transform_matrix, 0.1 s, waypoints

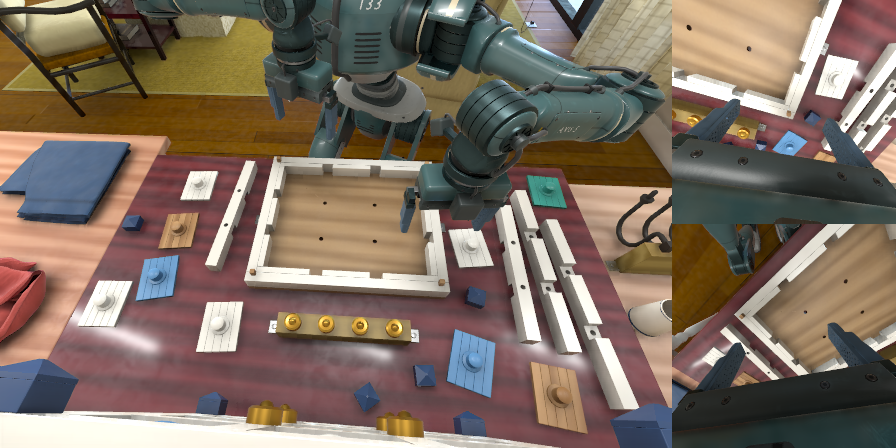R 350 43 209, 0 0 -100, 0 100 0, 110. L 420 357 176, -1 0 -100, -52 85 0, 110. Base. Camera 735 351 599, -46 -29 -84, -51 86 -2
right matrix: -1.000 0.000 0.000 0.350 0.000 1.000 0.000 0.043 0.000 0.000 -1.000 0.209; gripper: 0.110
left matrix: -0.853 -0.522 -0.007 0.420 -0.522 0.853 -0.003 0.357 0.007 0.001 -1.000 0.176; gripper: 0.110
base: 0.000 0.000 0.000

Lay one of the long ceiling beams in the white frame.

right matrix: -1.000 0.000 0.001 0.349 0.000 1.000 0.000 0.043 -0.001 0.000 -1.000 0.209
left matrix: -0.855 -0.519 -0.004 0.419 -0.519 0.855 -0.016 0.357 0.012 -0.011 -1.000 0.176
base: 0.018 0.026 -0.047
